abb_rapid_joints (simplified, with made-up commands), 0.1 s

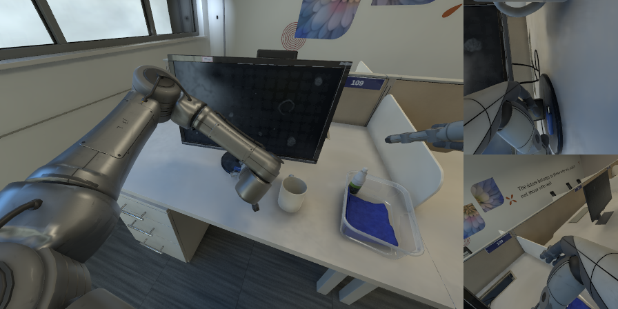R joints 69 75 -29 135 -128 99 -36, 568 -220 321, 72 48 -50, 54 -84 -3, 104, tips 9 -10 133, 25 112 135, 7 113 135, -11 113 131. L joints 95 42 -105 115 -151 95 -118, 631 189 36, 40 74 -54, -90 43 -9, 20, tips 16 -25 122, 17 -76 124, 7 -47 80, -11 -44 71. Torso joints 545. Camera 136 30 507, 74 29 -61, 36 -93 0
T_ROB_R: MoveAbsJ [69.3,74.5,-28.9,135.4,-128.0,98.7,-36.5], v10, fine, tool0;
T_ROB_R: g_MoveTo 103.7;
T_ROB_R: Set_thumb [8.8,-9.9,133.1];
T_ROB_R: Set_index [24.9,112.2,134.9];
T_ROB_R: Set_middle [6.5,112.7,135.4];
T_ROB_R: Set_ring [-11.4,113.1,131.4];
T_ROB_L: MoveAbsJ [95.2,41.7,-104.7,115.1,-151.4,95.5,-118.1], v10, fine, tool0;
T_ROB_L: g_MoveTo 20.3;
T_ROB_L: Set_thumb [15.5,-25.2,121.9];
T_ROB_L: Set_index [17.3,-76.3,123.5];
T_ROB_L: Set_middle [6.7,-47.1,80.3];
T_ROB_L: Set_ring [-10.8,-43.5,71.4];
Set_torso [545.3];

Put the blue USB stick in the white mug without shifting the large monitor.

T_ROB_L: MoveAbsJ [94.5,42.0,-105.4,113.1,-152.5,93.3,-118.5], v100, fine, tool0;
T_ROB_L: g_MoveTo 20.9;
T_ROB_L: Set_thumb [15.1,-24.5,122.2];
T_ROB_L: Set_index [17.5,-76.7,123.0];
T_ROB_L: Set_middle [6.7,-47.0,80.2];
T_ROB_L: Set_ring [-10.1,-43.5,71.6];
